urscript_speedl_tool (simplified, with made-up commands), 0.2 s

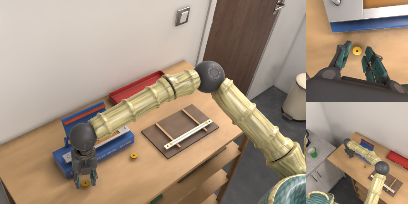R -152 1014 659, -3 100 -1, 95 3 31, 42. Base. Camera 1054, 6 68 73, 100 -9 0

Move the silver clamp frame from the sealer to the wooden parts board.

speedl(in_tool([0.010, 0.000, -0.110, 0.25, -0.20, 1.51]), a=5)
rq_move(160)
set_base([0.000, 0.000, 0.00])
